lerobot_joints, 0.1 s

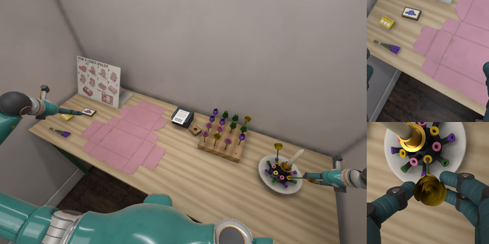R joints 104 133 -99 96 121 -68 75, 323 -614 200, 36 15 -92, -7 -98 -19, 26, tips 0 -22 145, 12 21 146, -12 22 146. L joints 30 104 21 111 -95 92 -61, 456 465 386, 60 23 -77, 8 -97 -23, 126, tips 0 75 145, 12 -74 147, -12 -74 147. Torso joints 454. Base. Camera 6 -117 898, 64 7 -76, 9 -100 -2
{"right_j1.pos": 103.8, "right_j2.pos": 132.9, "right_j3.pos": -98.8, "right_j4.pos": 95.8, "right_j5.pos": 121.4, "right_j6.pos": -68.1, "right_j7.pos": 74.7, "right_grip.pos": 21, "right_thumb_x.pos": 0.0, "right_thumb_y.pos": -21.8, "right_thumb_z.pos": 145.4, "right_index_x.pos": 11.5, "right_index_y.pos": 21.5, "right_index_z.pos": 146.3, "right_middle_x.pos": -11.5, "right_middle_y.pos": 22.1, "right_middle_z.pos": 146.2, "left_j1.pos": 30.2, "left_j2.pos": 104.1, "left_j3.pos": 21.5, "left_j4.pos": 110.7, "left_j5.pos": -95.3, "left_j6.pos": 92.1, "left_j7.pos": -61.5, "left_grip.pos": 100, "left_thumb_x.pos": 0.0, "left_thumb_y.pos": 75.1, "left_thumb_z.pos": 145.5, "left_index_x.pos": 11.5, "left_index_y.pos": -74.1, "left_index_z.pos": 146.5, "left_middle_x.pos": -11.5, "left_middle_y.pos": -74.1, "left_middle_z.pos": 146.5, "t1.pos": 454.0, "forward.pos": 0.0, "left.pos": 0.0, "turn_left.pos": 0.0}

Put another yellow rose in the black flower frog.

{"right_j1.pos": 103.5, "right_j2.pos": 132.3, "right_j3.pos": -100.1, "right_j4.pos": 96.2, "right_j5.pos": 121.4, "right_j6.pos": -66.3, "right_j7.pos": 74.8, "right_grip.pos": 9, "right_thumb_x.pos": 0.0, "right_thumb_y.pos": -19.4, "right_thumb_z.pos": 144.0, "right_index_x.pos": 11.5, "right_index_y.pos": 18.4, "right_index_z.pos": 145.5, "right_middle_x.pos": -11.5, "right_middle_y.pos": 20.7, "right_middle_z.pos": 145.7, "left_j1.pos": 30.2, "left_j2.pos": 104.1, "left_j3.pos": 21.5, "left_j4.pos": 110.7, "left_j5.pos": -95.3, "left_j6.pos": 92.1, "left_j7.pos": -61.5, "left_grip.pos": 100, "left_thumb_x.pos": 0.0, "left_thumb_y.pos": 75.2, "left_thumb_z.pos": 145.4, "left_index_x.pos": 11.5, "left_index_y.pos": -74.1, "left_index_z.pos": 146.5, "left_middle_x.pos": -11.5, "left_middle_y.pos": -74.1, "left_middle_z.pos": 146.5, "t1.pos": 454.0, "forward.pos": 0.1, "left.pos": 0.1, "turn_left.pos": 0.0}
